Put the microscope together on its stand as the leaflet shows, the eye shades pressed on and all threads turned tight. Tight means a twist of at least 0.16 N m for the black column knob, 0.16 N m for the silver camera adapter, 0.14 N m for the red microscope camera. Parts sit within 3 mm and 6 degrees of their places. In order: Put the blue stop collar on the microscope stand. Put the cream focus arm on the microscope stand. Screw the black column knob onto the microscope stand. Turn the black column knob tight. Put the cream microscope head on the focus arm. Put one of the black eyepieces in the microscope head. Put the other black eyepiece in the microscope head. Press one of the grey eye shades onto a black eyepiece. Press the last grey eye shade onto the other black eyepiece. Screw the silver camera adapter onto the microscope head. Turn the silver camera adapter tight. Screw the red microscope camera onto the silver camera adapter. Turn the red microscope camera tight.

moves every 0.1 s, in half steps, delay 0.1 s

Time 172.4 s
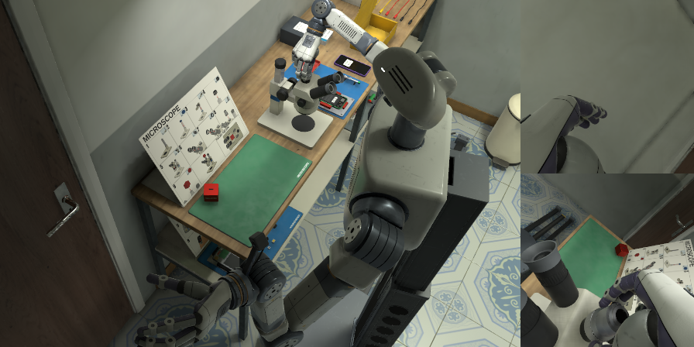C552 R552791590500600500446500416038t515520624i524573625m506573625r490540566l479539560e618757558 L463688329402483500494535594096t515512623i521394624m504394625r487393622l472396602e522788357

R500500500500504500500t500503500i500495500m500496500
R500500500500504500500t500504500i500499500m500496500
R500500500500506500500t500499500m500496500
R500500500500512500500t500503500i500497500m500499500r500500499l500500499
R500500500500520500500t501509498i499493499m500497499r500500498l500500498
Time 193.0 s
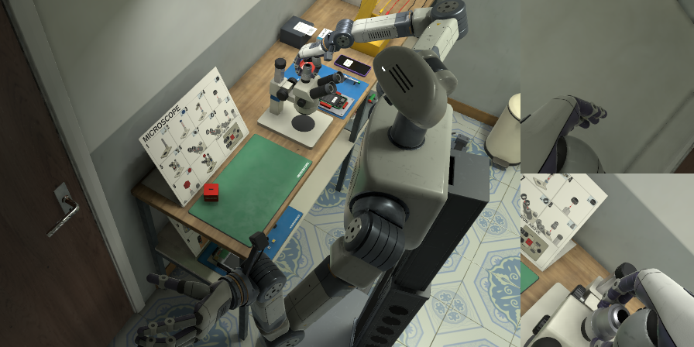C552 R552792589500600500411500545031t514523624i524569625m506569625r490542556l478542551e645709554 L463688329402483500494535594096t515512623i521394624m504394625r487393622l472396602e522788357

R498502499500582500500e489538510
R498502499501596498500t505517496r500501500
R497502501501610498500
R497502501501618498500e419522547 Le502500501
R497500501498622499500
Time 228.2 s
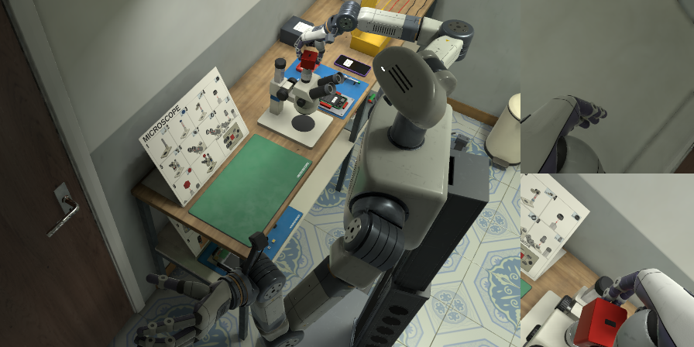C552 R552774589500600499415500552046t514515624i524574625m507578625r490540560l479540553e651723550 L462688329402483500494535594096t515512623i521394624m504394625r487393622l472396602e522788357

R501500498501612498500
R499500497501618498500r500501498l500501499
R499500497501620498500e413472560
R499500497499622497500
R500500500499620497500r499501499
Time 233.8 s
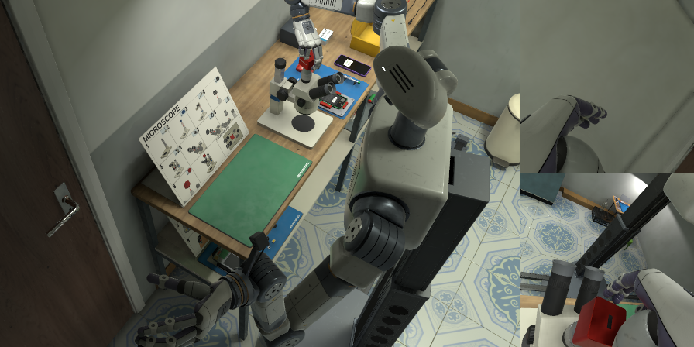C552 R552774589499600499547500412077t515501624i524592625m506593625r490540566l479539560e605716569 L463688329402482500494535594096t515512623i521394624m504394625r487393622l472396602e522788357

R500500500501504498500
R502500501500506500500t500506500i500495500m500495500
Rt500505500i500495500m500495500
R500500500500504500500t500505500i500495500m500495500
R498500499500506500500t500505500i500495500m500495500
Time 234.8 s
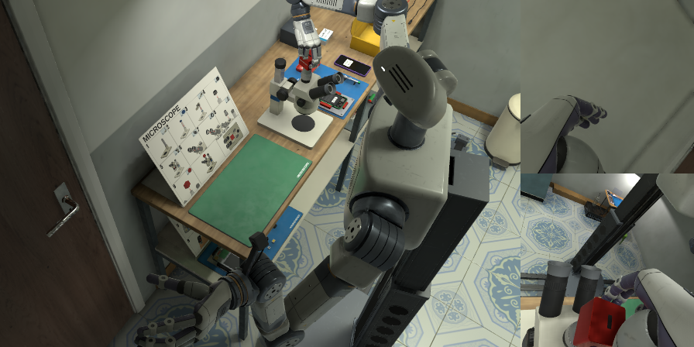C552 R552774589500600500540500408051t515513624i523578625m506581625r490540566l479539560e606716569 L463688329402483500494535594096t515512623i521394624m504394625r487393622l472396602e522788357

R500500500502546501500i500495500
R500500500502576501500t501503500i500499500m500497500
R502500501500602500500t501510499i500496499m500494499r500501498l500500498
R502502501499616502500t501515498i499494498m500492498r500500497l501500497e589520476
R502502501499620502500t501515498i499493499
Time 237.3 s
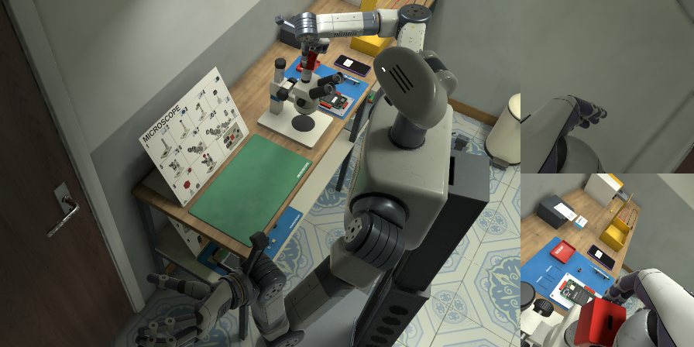C552 R553775589498600500560501580047t514515624i524575625m506580625r490542556l478542551e621720566 L463688329402483500494535594096t515512623i521394624m504394625r487393622l472396602e522788357

R498500499498564499500e450478510 Le502500501
R498500499498536499500
hold
hold
hold
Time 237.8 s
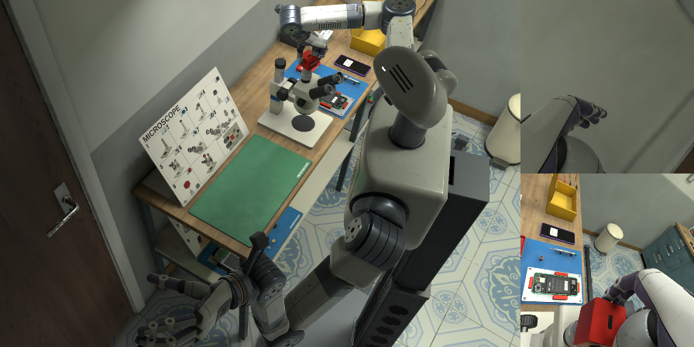C552 R553775589499600500589501547047t515516624i524575625m506580625r490542556l478542551e611716568 L463688329402483500494535594096t515512623i521394624m504394625r487393622l472396602e522788357

Rt501508499i500495499m500495499
R498500499500496500500t500501500i500499500m500499500
R498500499500494500500t500498500i500502500m500502500
R497500501500492500500t500496500i500504500m500504500
R497500501500492500500t500491500i500511500m500509500r500499502l500499501
R500500500500490500500t500487500i500517500m500514500r500500504l500499504
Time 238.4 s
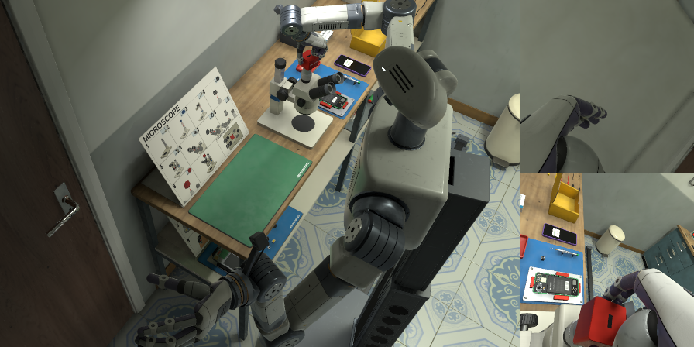C552 R553775589499600500587501549052t515514624i524578625m506583625r490542556l478542551e611716568 L463688329402483500494535594096t515512623i521394624m504394625r487393622l472396602e522788357

R500500500500482500500t500490500i500512500m500508500r500499503l500499503
R502500501500468500500r500499506l501499505
R502500501500436500500
R501502498500404500500r500499505l500500503
R501500498501384498500r500500502l500500502
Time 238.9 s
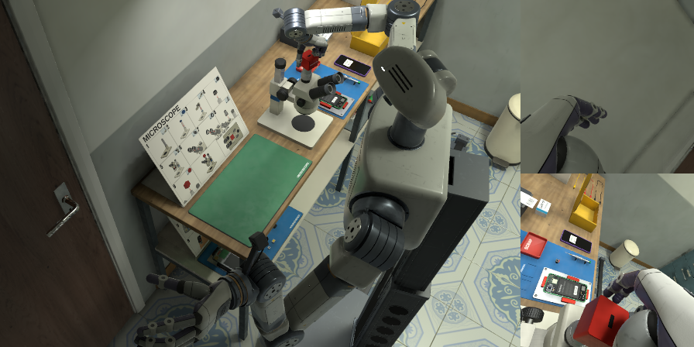C552 R552775589499600500572501569077t515501624i524593625m506593625r490541563l478540556e616718567 L462688329402483500494535594096t515512623i521394624m504394625r487393622l472396602e522788357

R501500498502378501500r500500502e609556453
R502498501502376501500
R502500501502376501500l501500501e606554435
R502500501502378501500
R500500500501382503500
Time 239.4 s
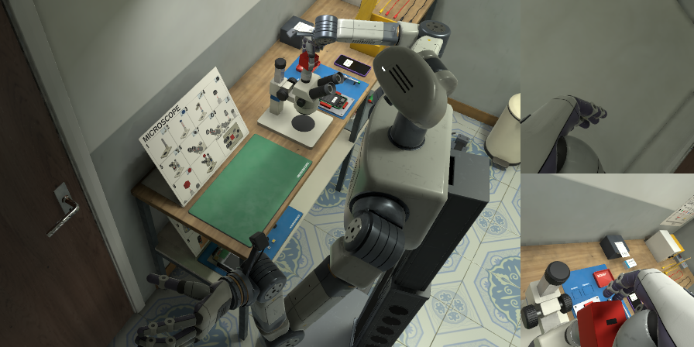C552 R552775589501600500481501598077t515501624i524593625m506593625r490540566l478540558e640730557 L463688329402483500494535594096t515512623i521394624m504394625r487393622l472396602e522788357

R500500500501390503500l500499501e554472464
R500498500501400503500e534442483
R499498502499408502500e515434498
R499498502499412502500
R498500503499412502500
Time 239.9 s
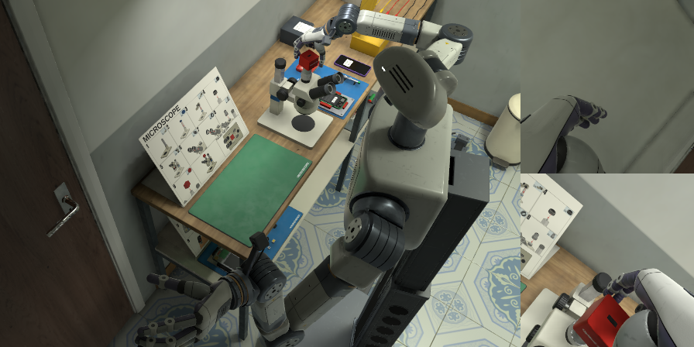C552 R553775589501600501411501546077t515501624i524593625m506593625r490540566l478539560e651724550 L463688329402483500494535594096t515512623i521394624m504394625r487393622l472396602e522788357

R499500502499408502500
R499500502499400502500e452514534
R499500502499392502500
R497500501500382500500
R498500499500380500500
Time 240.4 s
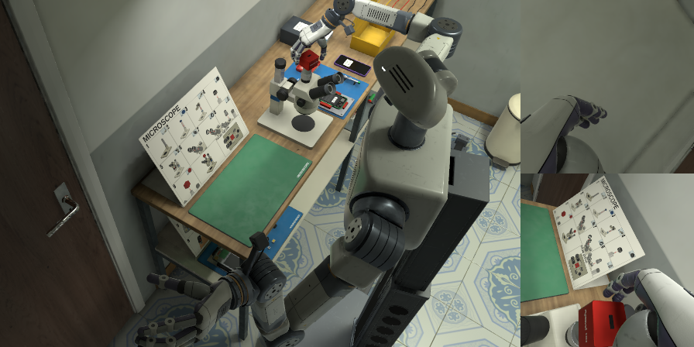C552 R553775589500600500405500468077t515501624i524593625m506593625r490540566l478539560e643724556 L463688329402483500494535594096t515512623i521394624m504394625r487393622l472396602e522788357

R498500499500376500500
R500502500501376498500
R500502500501376498500
R500502500502376497500
R500500500502376497500
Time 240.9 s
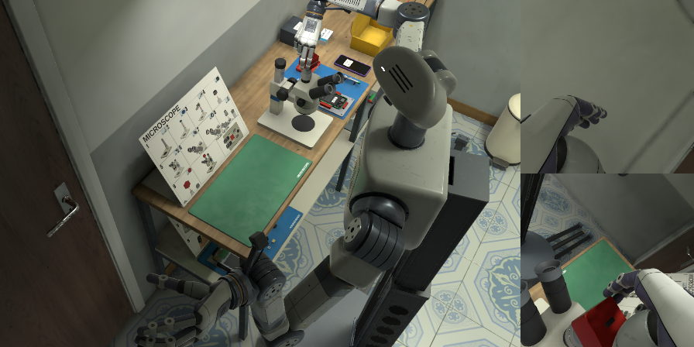C552 R552775589498600500477500403077t515501624i524593625m506593625r490540566l478539560e619719567 L462688329402483500494535594096t515512623i521394624m504394625r487393622l472396602e522788357

R500500500500388496500e428482511 Le501500498
R500500500500430496500
hold
hold
hold
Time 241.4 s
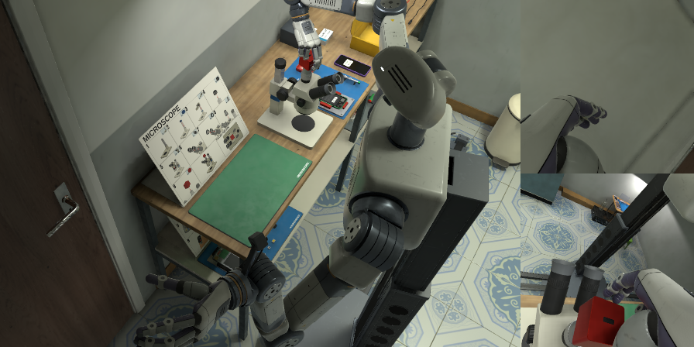C552 R552774589499600500547500412077t515501624i524593625m506593625r490540566l478539560e605716569 L462689328402483500494535594096t515512623i521394624m504394625r487393622l472396602e522788357

R502502501500500500500
hold
R500500500t500506500i500495500m500495500
R500500500500502500500
R500500500500504500500t500506500i500495500m500495500
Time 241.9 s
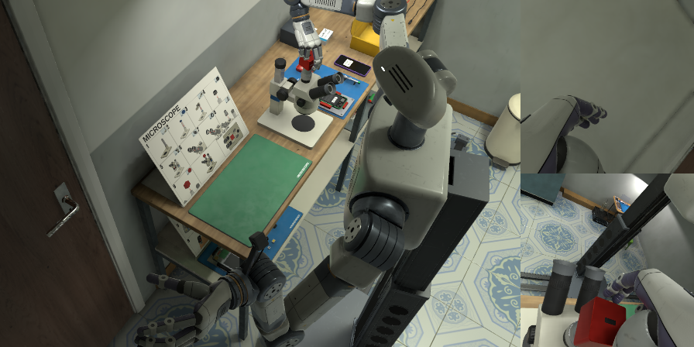C552 R552775589500600500547500412075t515502624i524592625m506592625r490540566l478539560e605716569 L462688329402483500494535594096t515512623i521394624m504394625r487393622l472396602e522788357

R500500500500506500500t500505500i500495500m501495500
R500500500500506500500t500505500i500495500m501495500
R500500500500506500500t500505500i500495500m500495500
Rt500505500i500495500m500495500
R500500500500504500500t500504500i500495500m500495500
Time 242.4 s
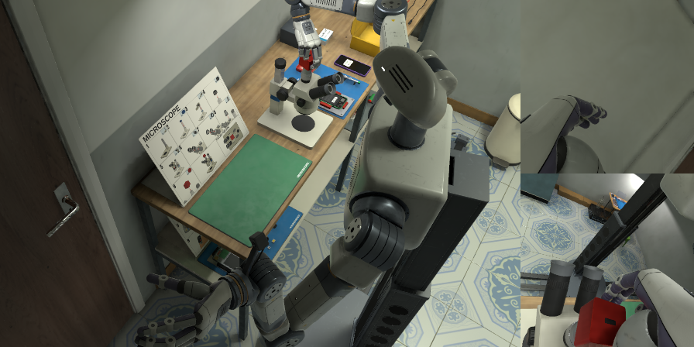C552 R552775589500600500543500410058t515511624i524583625m507584625r490540566l478539560e606716569 L463688329402483500494535594096t515512623i521394624m504394625r487393622l472396602e522788357

R500500500500506500500t500504500i500495500m500495500
R500500500500510500500t500499500i500495500m500500499
R500500500500518500500i500495500
R500500500500532500500i500495500
R500500500500552500500t500502500i500499500m500499500
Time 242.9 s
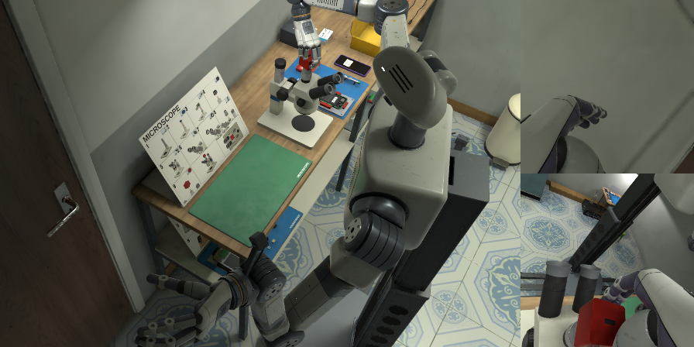C552 R552775589500600500537500407052t515512624i524576626m507582625r490540566l478539560e606716569 L463688329402483500494535594096t515512623i521394624m504394625r487393622l472396602e522788357

R501500503500580500500t501508500i499497500m500496500r500500499l501500499
R501500503500604500500t501513499i499495499m500494500r500500497l501500497
R502500501500618500500t501515498i499492498m499492499
R503500499499620502500r500500497e607528464
R503500499501622503500t501514498i499491498m500491498r500500497l501501497
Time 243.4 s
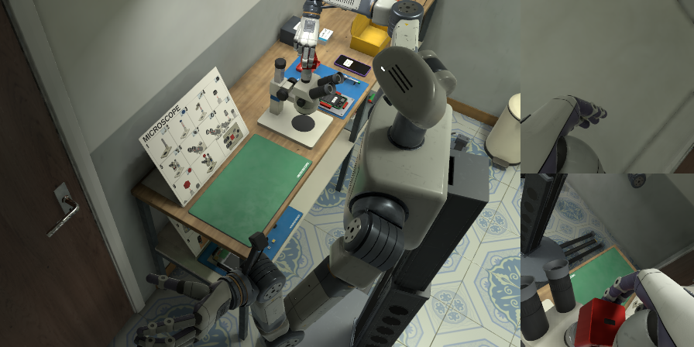C552 R552775589501600500470500405049t515514624i524575625m507581625r490540564l479539557e620719567 L462688329402483500494535594096t515512623i521394624m504394625r487393622l472396602e522788357

R501500498501620503500i499491499e603536452
R501500498500620500500m500492499r500500497
R501500498500618500500r500501497l500500498
R503500499502610501500e570502453
R503500499502602501500t502515498r500501497l500500498
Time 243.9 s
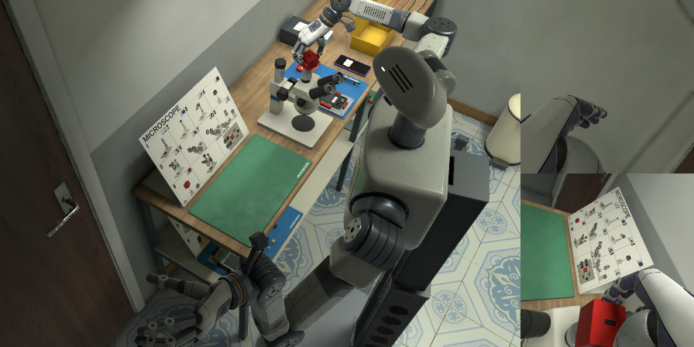C552 R552775589501600499403501474048t514514624i523575625m506581625r490540560l479540554e643725556 L463688329402483500494535594096t515512623i521394624m504394625r487393622l472396602e522788357

R501500498502596501500
R501500498500592500500e525486482
R502500497500590500500r500501499l500501499e511516490
R502502497500596500500e490550501
R499502497501604498500e472552516
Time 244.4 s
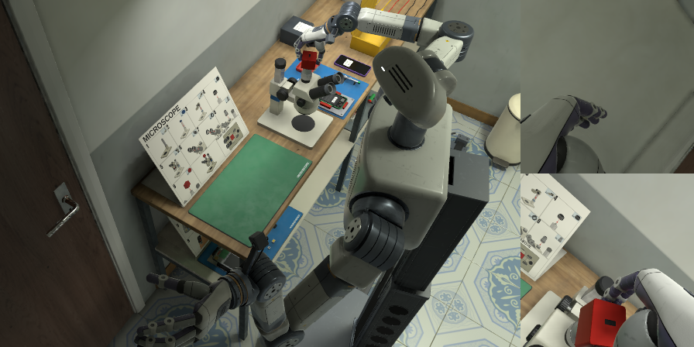C552 R552775589499600499414500552048t514514624i523575625m506581625r490541557l479540552e652724550 L462688329402483500494535594096t515512623i521394624m504394625r487393622l472396602e522788357

R499500497501612498500r500501499l500501499
R499500497499618497500e427490552
R499502497499620497500
R499502497499620497500
R499500497499622497500
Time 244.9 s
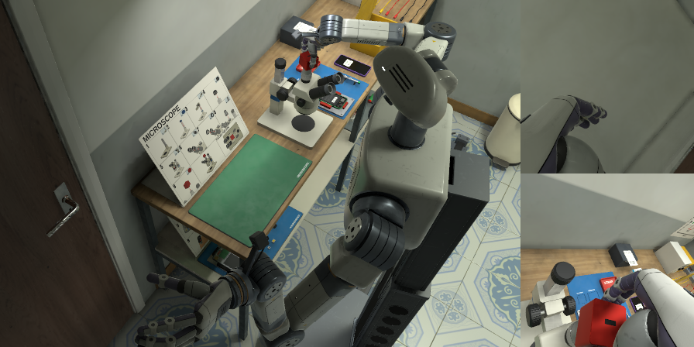C552 R553775590498600499490500599048t514515624i523575625m506581625r490543556l478542551e640728558 L463688329402483500494535594096t515512623i521394624m504394625r487393622l472396602e523788357

R499500497498622496500
R498500496498622496500
R497500498498616496500
R497500498499584497500
R497500498499540497500
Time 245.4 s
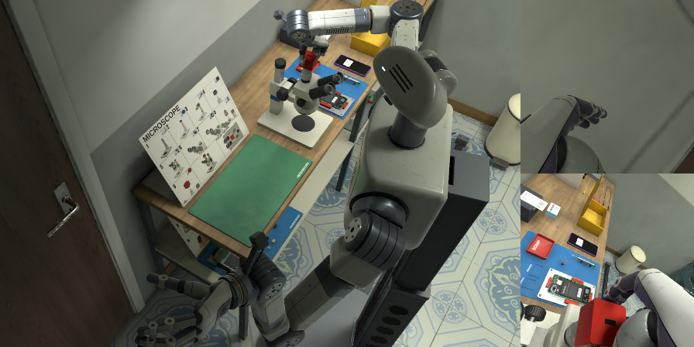C552 R553775589498600500572501569048t514515624i524575625m506581625r490543556l478542551e615718568 L463688329402483500494535594096t515512623i521394624m504394625r487393622l472396602e523788357

hold
R498500499
hold
Rt501509499i500495499m500495499
R498500499500498500500t500501500i500499500m500499500
R498500499500496500500t500498500i500502500m500502500
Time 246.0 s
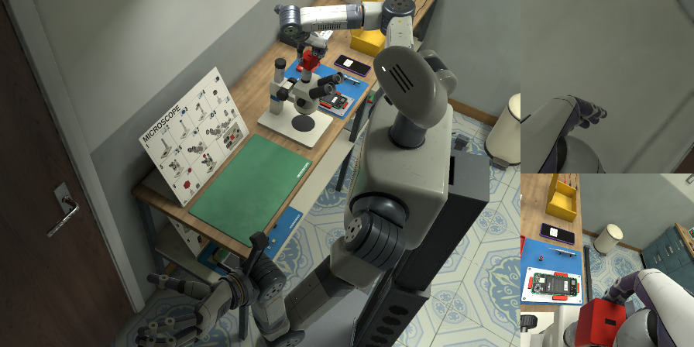C552 R553775589500600500588500547048t515515624i524575625m506581625r490543556l478542551e611717569 L463688329402483500494535594096t515512623i521394624m504394625r487393622l472396602e523788357

R498500499500494500500t500496500i500504500m500504500
R498500499500494500500t500492500i500511500m500508500r500499501l500499501
R498500499500492500500t500488500i500518499m500513500r500497503
R500500500500488500500i500513500m500508500r500498506l500499504
R502500501500480500500i500506500m500503500l501499503
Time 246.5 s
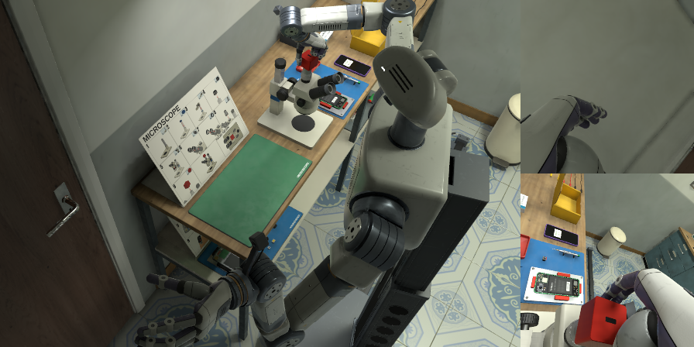C552 R552775589500600500586500551067t515507624i524587626m506590626r490541557l478541551e612717568 L462688329402483500494535594096t515512623i521394624m504394625r487393622l472396602e523788357

R502500501500460500500l501499506
R500500500500424500500i500499500r500500502
R500500500500394500500r500500502l500499504e585536474
R503500499500380500500r500500502l500500502
R503500499500378500500r500500502e613552451
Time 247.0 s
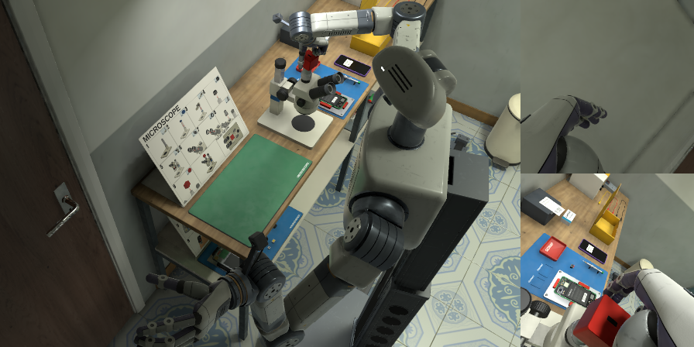C552 R552775589500600500554500584077t514501624i524593626m506593626r490540563l479539558e622720566 L462688329402483500494535594096t515512623i521394624m504394625r487393622l472396602e522788357

R501498498502376501500r500500502
R498500499502378501500e600548436
R500500500502380501500
R500500500501384503500e565496453
R502500501501392503500e545456471
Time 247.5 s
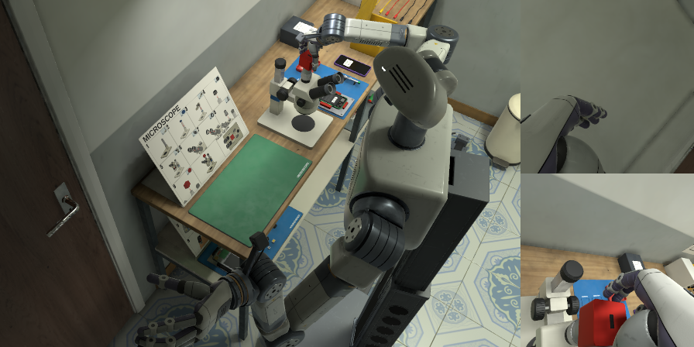C552 R552775589501600500457501590077t514501624i524592625m506593626r490540565l479539559e645731554 L463688329402483500494535594096t515512623i521394624m504394625r487393622l472396602e522788357

R502500501501402503500e526434487
R499498502499410502500
R498498503498412503500
R498498503498414503500
R499500502499406502500
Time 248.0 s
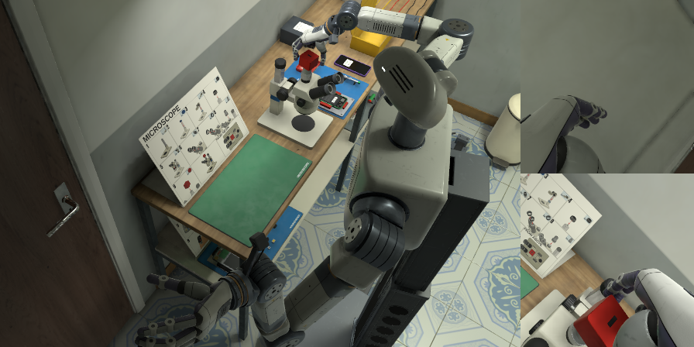C552 R553775589501600500404501529077t514501624i524592625m506593626r490540565l479539559e651721551 L463688328402483500494535594096t515512623i521394624m504394625r487393622l472396602e522788357

R500502500500396500500
R497500501500388500500
R497500501500382500500
R497500501500378500500
R500500500500376500500
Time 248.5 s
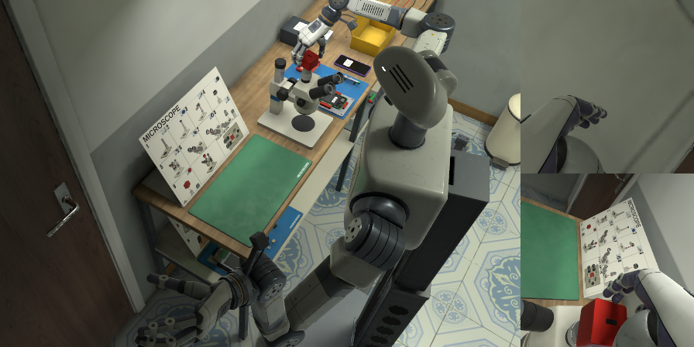C552 R553775589500600500416500445077t514501624i524593625m506593626r490540565l479539559e637722560 L463688329402483500494535594096t515512623i521394624m504394625r487393622l472396602e522788357

R500500500501376498500
R500500500501376498500
R500502500501376498500
R500502500500378496500e414484516 Le500502500
R500502500500400496500
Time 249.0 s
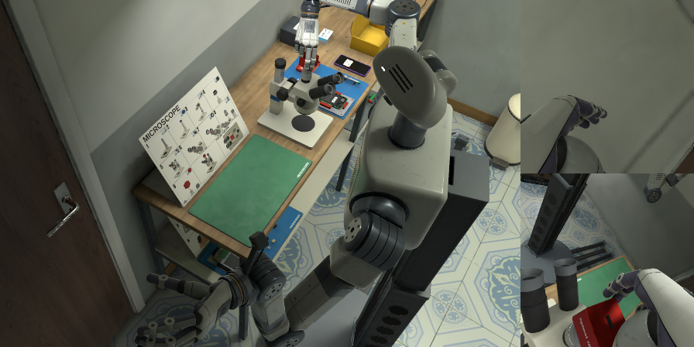C552 R552775589498600500504500400077t514501624i524593625m506593626r490540565l479539559e613718568 L462688329402483500494535594096t515512623i521394624m504394625r487393622l472396602e522788357

R502498501502444497500
hold
R502500501501498498500
R502500501
Rt501506500i500495500m500495500
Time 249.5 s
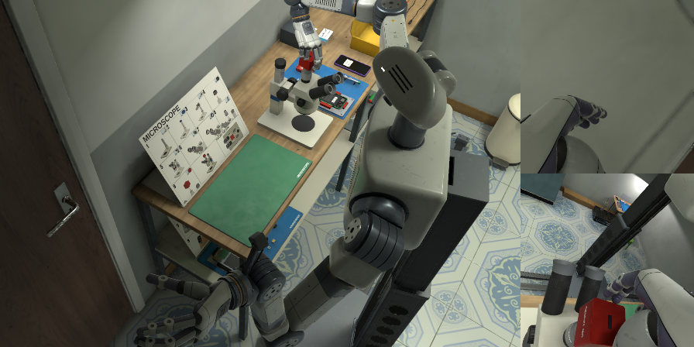C552 R553775589499600500547500412077t514501624i524593625m506593626r490540565l479539559e605716569 L463688329402483500494535594096t515512623i521394624m504394625r487393622l472396602e522788357

R500500500500502500500
R500500500500504500500i500495500m500495500
R500500500500506500500t500505500i500495500m500495500
Rt500505500i500495500m500495500
R500500500500504500500t500505500i500495500m500495500
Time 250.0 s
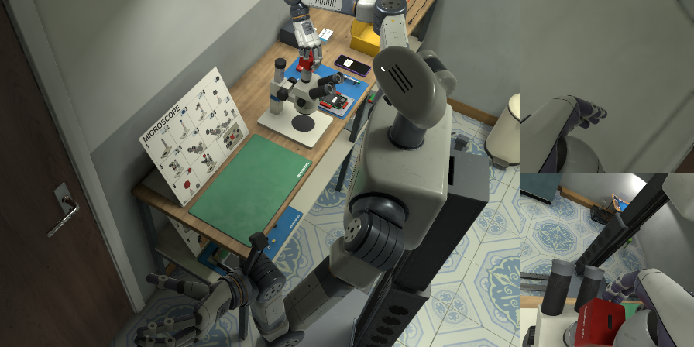C552 R552775589500600500545500411065t515507624i524587625m506587626r490540565l479539559e605716569 L462688329402483500494535594096t515512623i521394624m504394625r487393622l472396602e522788357

R500500500500506500500t500505500i500495500m500495500
R500500500500506500500t500504500i500495500m500495500
R500500500500506500500t500504500i500495500m500500499
R500500500500508500500t500499500i500495500
R499500502500516500500i500495500
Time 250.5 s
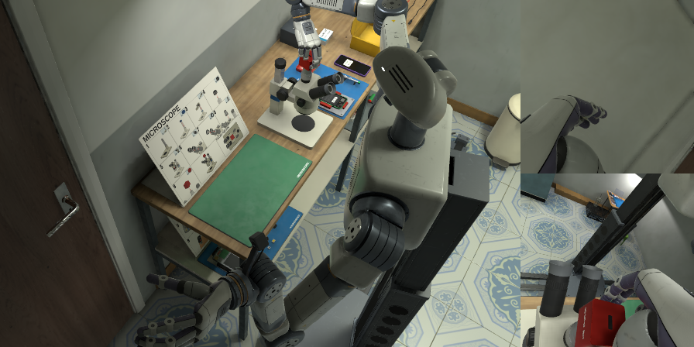C552 R553775589500600500541500409053t515512624i524579625m507582626r490540565l479539559e606716569 L463688329402483500494535594096t515512623i521394624m504394625r487393622l472396602e522788357

R500500500500530500500i500495500
R500500500500546500500t500506500i500497500m500498500
R500500500500572500500t501518498i499492498m499492499r500500498l500500498
R499502502500598500500t502530495i498487497m499486498r500500497
R502500501500612500500t503532493i498484496m499485497l501500497
